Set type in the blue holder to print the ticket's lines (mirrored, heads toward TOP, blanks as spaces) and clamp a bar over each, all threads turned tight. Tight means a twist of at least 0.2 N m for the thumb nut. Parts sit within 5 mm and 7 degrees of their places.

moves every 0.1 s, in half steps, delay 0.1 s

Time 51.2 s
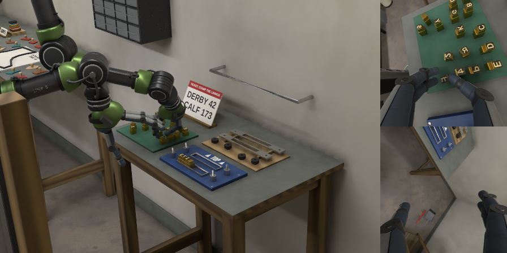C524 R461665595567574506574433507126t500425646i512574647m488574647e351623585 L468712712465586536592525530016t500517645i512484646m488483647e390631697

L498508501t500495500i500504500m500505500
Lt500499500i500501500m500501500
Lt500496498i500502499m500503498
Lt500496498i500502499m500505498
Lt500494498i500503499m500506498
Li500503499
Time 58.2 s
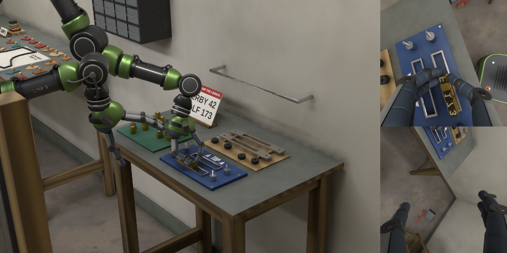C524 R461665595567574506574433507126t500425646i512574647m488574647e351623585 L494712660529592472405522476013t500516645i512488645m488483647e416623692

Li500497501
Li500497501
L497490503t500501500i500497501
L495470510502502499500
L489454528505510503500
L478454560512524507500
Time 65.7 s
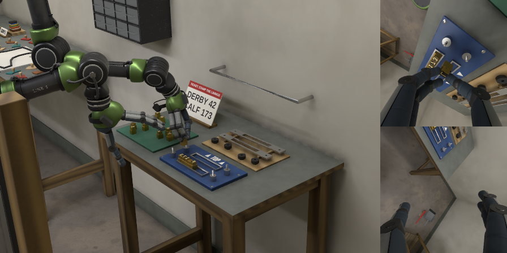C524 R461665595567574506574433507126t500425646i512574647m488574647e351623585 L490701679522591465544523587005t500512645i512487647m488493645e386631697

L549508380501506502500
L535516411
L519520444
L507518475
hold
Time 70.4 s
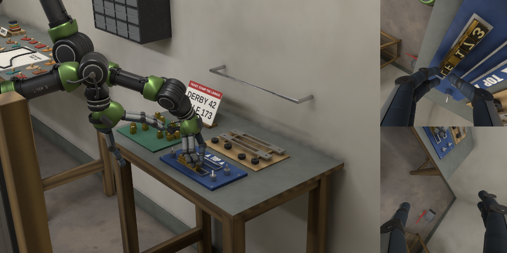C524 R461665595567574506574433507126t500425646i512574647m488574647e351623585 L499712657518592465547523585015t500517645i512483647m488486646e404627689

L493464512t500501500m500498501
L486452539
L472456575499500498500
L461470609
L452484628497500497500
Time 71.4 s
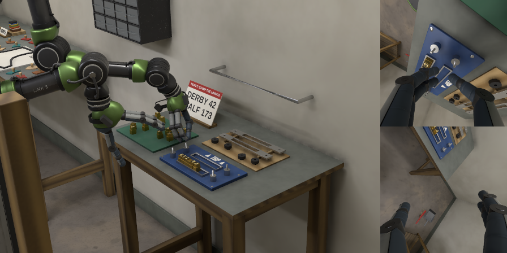C524 R461665595567574506574433507126t500425646i512574647m488574647e351623585 L486704693521590463548524585018t500518645i512483647m488483647e382631698

L450498637498498494500
L448500638498498494500
L451498639498498494500
L448500638
L451498639499498496500
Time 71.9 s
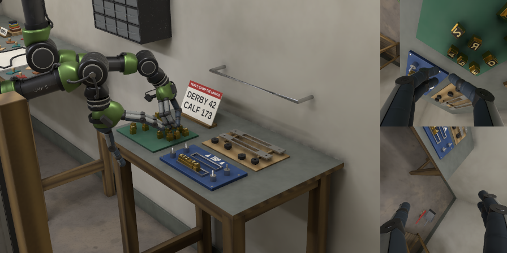C524 R461665595567574506574433507126t500425646i512574647m488574647e351623585 L478704718524589461548524585018t500518645i512483647m488483647e376632698

L451498639497498497500
L451498639496498495500
L451500639
L451500639499500496500
L452502637
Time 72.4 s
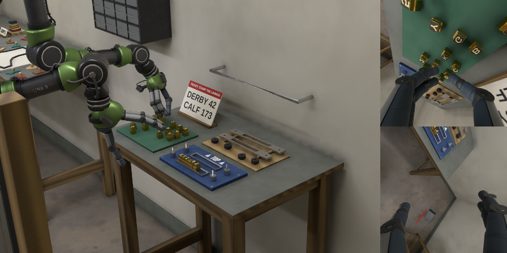C524 R461665595567574506574433507126t500425646i512574647m488574647e351623585 L468704748527587459547525584018t500518645i512483647m488483647e380632701

L452506630499500496500
L460514607
L471520573
L484520538
L492514515
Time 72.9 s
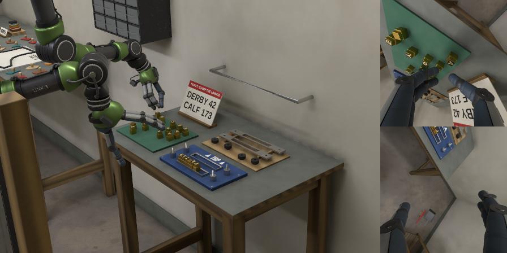C524 R461665596567574506574433507126t500425646i512574647m488574647e351623585 L461707767529586458548525584018t500518645i512483647m488483647e386631710

hold
hold
hold
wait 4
L499500496
hold
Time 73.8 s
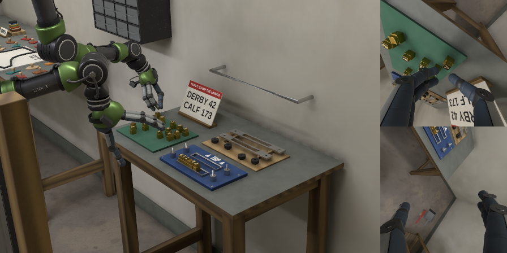C524 R461665595567574506574433507126t500425646i512574647m488574647e351623585 L461708768528586458548525584018t500518645i512483647m488483647e386630710

hold
hold
L502508499
L502518499
L504526499
L502528499t500497500i500504500m500504500
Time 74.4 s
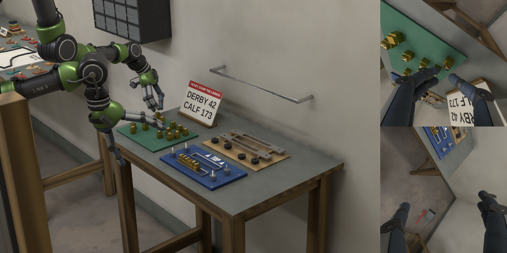C524 R461665595567574506574433507126t500425646i512574647m488574647e351623585 L461709768528586459548525584018t500518645i512483647m488483647e386630711

L502522499t500496500i500505500m500505500
L500514500t500496500i500505500m500505500
Lt500496500i500505500m500505500
Lt500498500i500501500m500501500
L498500499t500498499i500503498m500502499
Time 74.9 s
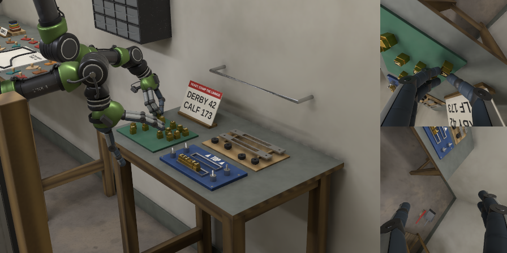C524 R461665595567574506574433507126t500425646i512574647m488574647e351623585 L461714768528586458548525584009t500514645i512487647m488489647e388630712

Lt500496498i500506497m500503498
L498500499500502500500
Lt500495498m500503499
hold
hold
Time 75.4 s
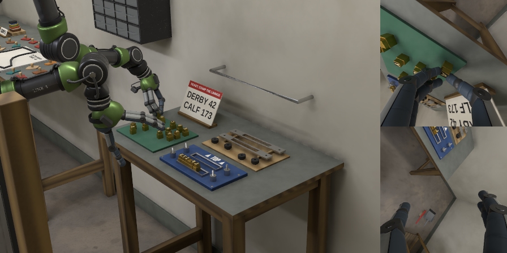C524 R461665595567574506574433507126t500425646i512574647m488574647e351623585 L461714768528586458548525584006t500513645i512487646m488492645e388630713

L499472498t500496499i500506498
L500446494
L509426473
L519424443501500502500
L530442408
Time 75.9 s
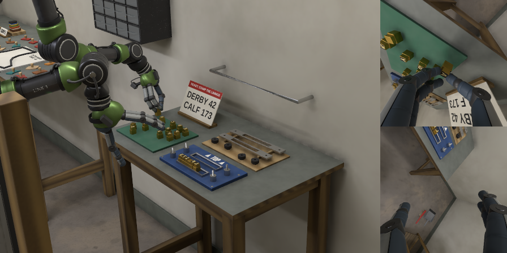C524 R461665596567574506574433507126t500425646i512574647m488574647e351623585 L462708767528586458548525584005t500513645i512487647m488493645e386630710

L539462383502500501500
L543482369502500501500
L544492364502500501500
L546496364502500501500
L546498364503500503500
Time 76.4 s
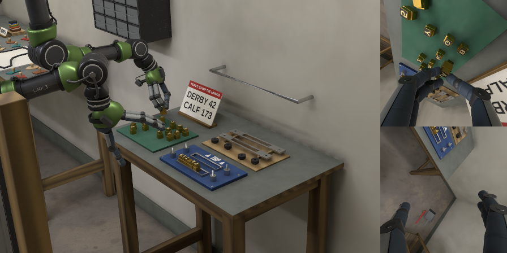C524 R461665595567574506574433507126t500425646i512574647m488574647e351623585 L469701746527588460548524584005t500513645i512487647m488493645e379632701

L546498364
L546498362501500504500
L546498362
L546498362502500501500
L546498362502500501500
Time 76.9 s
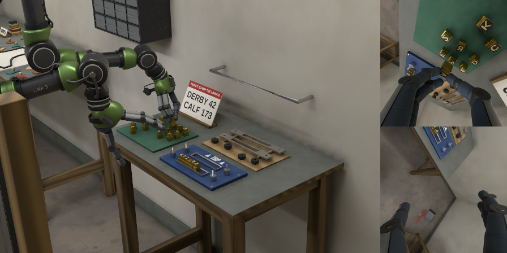C524 R461665595567574506574433507126t500425646i512574647m488574647e351623585 L479701719524589462547524585005t500513645i512487647m488493645e376632698

L546498364503500503500
L548498363
L546498362501500504500
L548498361
L546498362501502504500
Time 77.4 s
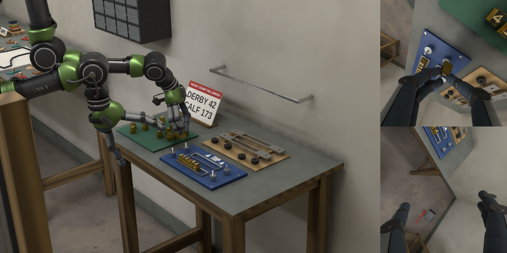C524 R461665595567574506574433507126t500425646i512574647m488574647e351623585 L488701692523590464547523585005t500513645i512487647m488493645e382631698

L546498362
L544498364502500501500
L543502369502500501500
L540508378
L530514408501500502500
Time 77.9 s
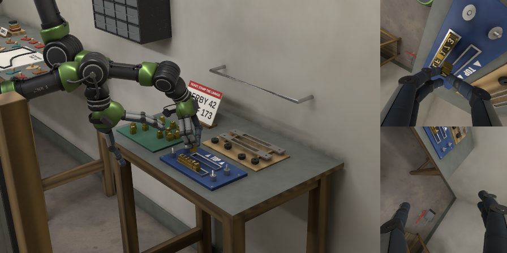C524 R461665595567574506574433507126t500425646i512574647m488574647e351623585 L497701665521591465547522586005t500513645i512487647m488493645e396629693

L516520441
L507516473
hold
hold
hold
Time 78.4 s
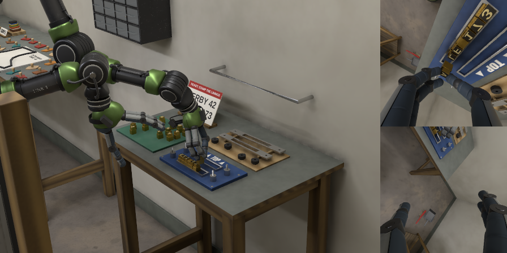C524 R461665595567574506574433507126t500425646i512574647m488574647e351623585 L502704653520592465546522586005t500513645i512487647m488493645e404627688

hold
hold
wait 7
L498500501502502499500
L496502499
L496506499504504499500
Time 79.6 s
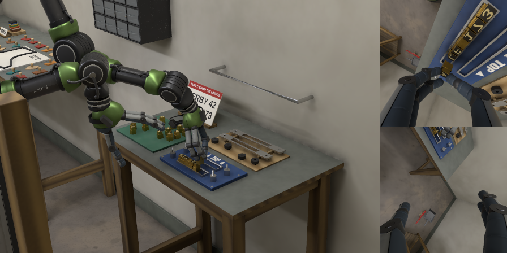C524 R461665595567574506574433507126t500425646i512574647m488574647e351623585 L502704653520592465546522586005t500513645i512487647m488493645e404627688

L496508499
L498512501
L498512501500500500500
L498512501
L498512501
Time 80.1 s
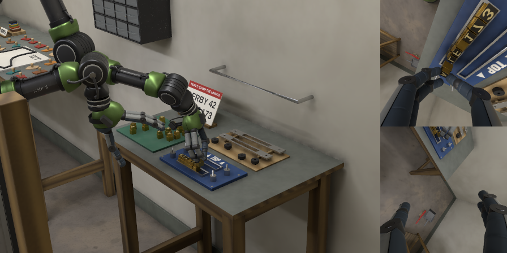C524 R461665595567574506574433507126t500425646i512574647m488574647e351623585 L501707653520592466548521585005t500513645i512487647m488493645e405627687

L499514502
L499514502
L499512502
L497512503
L495512504
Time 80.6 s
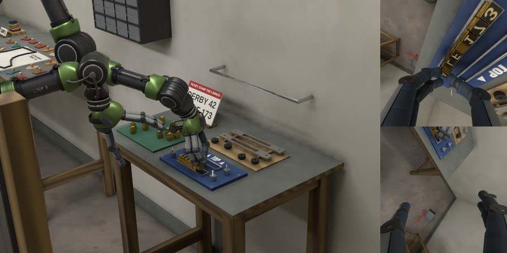C524 R461665595567574506574433507126t500425646i512574647m488574647e351623585 L501710653520592466548521585005t500513645i512487647m488493645e406626687

L495512504
L495512504
L497510503
L497506503t500498499i500503499
L498500501t500501500i500501500
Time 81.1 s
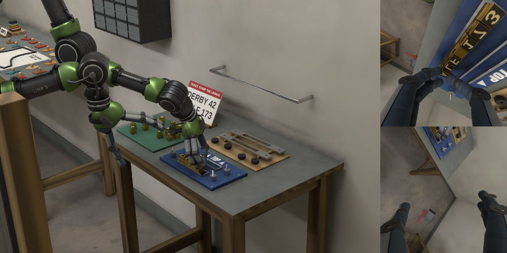C524 R461665595567574506574433507126t500425646i512574647m488574647e351623585 L501712654520592466548521585005t500513645i512487647m488493645e406626687

Lt500502500i500498500m500498500
L498496501t500503500i500497500m500497500
Lt500503500i500496500m500496500
Lt500502500
Li500499500m500494501
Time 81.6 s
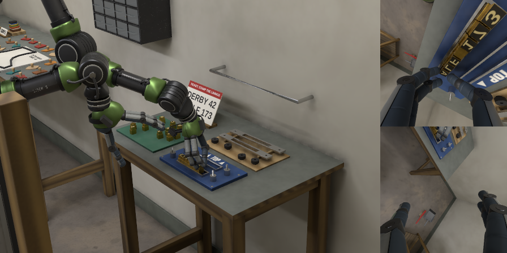C524 R461665595567574506574433507126t500425646i512574647m488574647e351623585 L501712654520592466548521585011t500516645i512484647m488491645e406626687

Lt500501500m500494501
Lm500495501
L495486506m500497501
L495464512
L488452539
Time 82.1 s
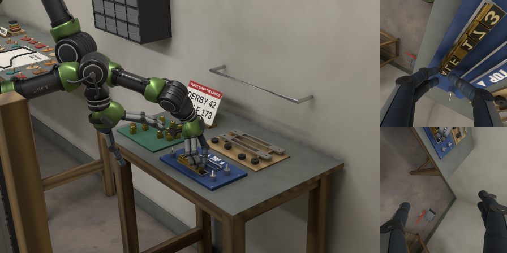C524 R461665595567574506574433507126t500425646i512574647m488574647e351623585 L501712654520592466548521585017t500517645i512483647m488484646e406626687

L478456575499500498500
L467470609497500497500m500499500
L460482630
L459492639496500495500
L459496641496500495500
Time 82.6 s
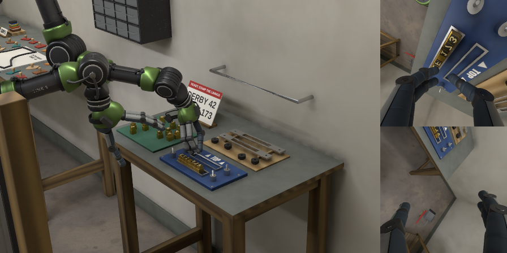C524 R461665595567574506574433507126t500425646i512574647m488574647e351623585 L496704671521591465548522585017t500517645i512483647m488483646e393630695

L459498641496500495500
L459498641496500495500
L459500641494500495500
L459500641
L459498641496500495500
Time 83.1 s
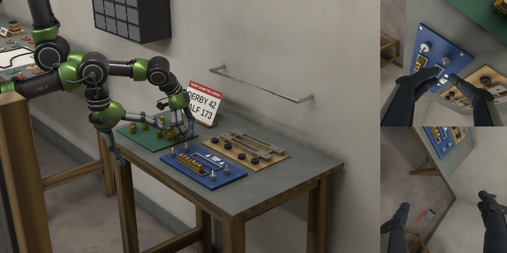C524 R461665595567574506574433507126t500425646i512574647m488574647e351623585 L489704699523589462549523584017t500517645i512483647m488483646e382631699

L457498641496500495500
L459498641496500495500
L459500641496500495500
L460502636
L461506632499500496500
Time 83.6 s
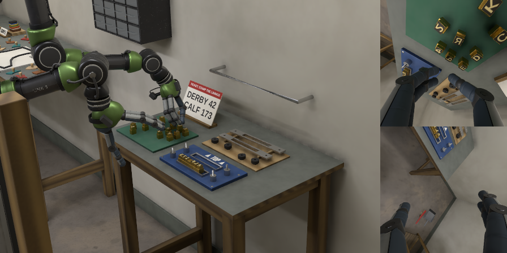C524 R461665595567574506574433507126t500425646i512574647m488574647e351623585 L481704726526587459550525583017t500517645i512483647m488483646e381631701

L468514611
L477522578499500498500
L485522542
hold
hold
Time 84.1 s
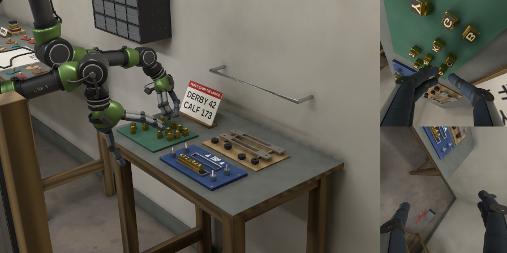C524 R461665596567574506574433507126t500425646i512574647m488574647e351623585 L476708744527586458550525583017t500517645i512483647m488483646e385631704

L498502501
hold
hold
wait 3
L499498496
hold
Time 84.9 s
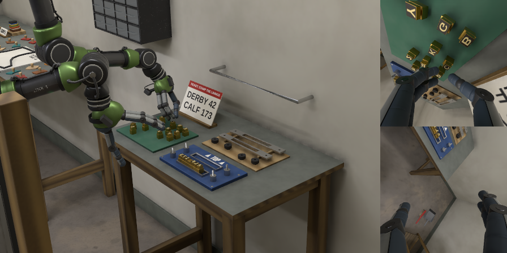C524 R461665595567574506574433507126t500425646i512574647m488574647e351623585 L476708744527587458550525583017t500517645i512483647m488483646e385631704

hold
hold
hold
L500508500
L502518499
L502526499
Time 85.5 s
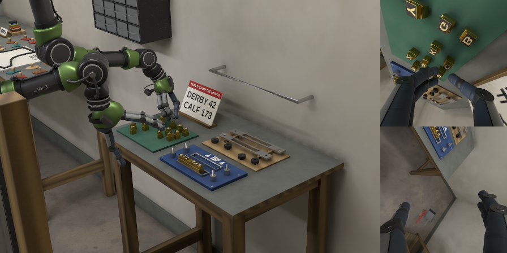C524 R461665595567574506574433507126t500425646i512574647m488574647e351623585 L476709744527587458550525583017t500517645i512483647m488483646e385631705

L501528498t500497500i500505499m500504500
L502522499t500496500i500506499
L499514498m500504500
Lt500496500i500505500m500505500
Lt500499500i500501500m500501500
